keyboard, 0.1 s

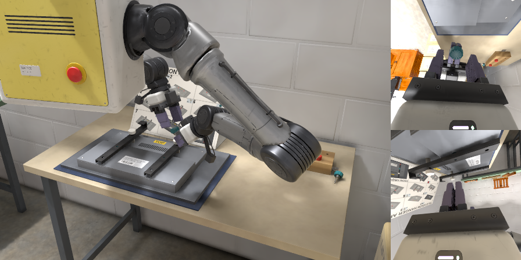R -54 565 1051, -58 67 47, -63 1 -78, 4. L -84 506 1073, 31 92 -25, 62 0 78, 48. Base. Camera 1531, -1 45 89, 100 1 0

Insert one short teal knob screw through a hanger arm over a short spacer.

R> x4 L> d2 f8 s2
